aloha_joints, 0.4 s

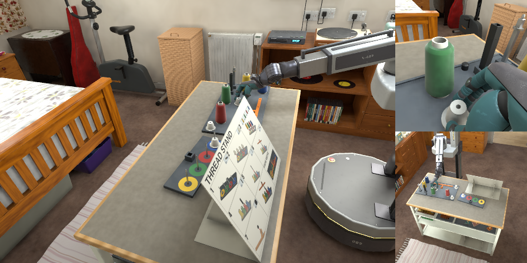R joints -24 80 100 -35 -44 96, 729 240 33, 35 37 -86, 73 -69 0, 27, tips 15 27 122, 24 69 123, 6 70 123, -9 31 78, -18 32 70. Torso joints 622. Base. Camera 377 1369 703, 39 -71 -59, -90 -43 -8
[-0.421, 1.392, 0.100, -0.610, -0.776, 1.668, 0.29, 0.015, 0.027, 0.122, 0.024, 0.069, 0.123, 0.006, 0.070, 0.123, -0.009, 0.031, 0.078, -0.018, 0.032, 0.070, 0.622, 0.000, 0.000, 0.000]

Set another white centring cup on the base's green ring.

[-0.419, 1.407, 0.098, -0.600, -0.788, 1.654, 0.09, 0.016, 0.041, 0.118, 0.023, 0.061, 0.121, 0.005, 0.060, 0.120, -0.009, 0.029, 0.072, -0.016, 0.031, 0.063, 0.622, 0.000, 0.000, 0.000]
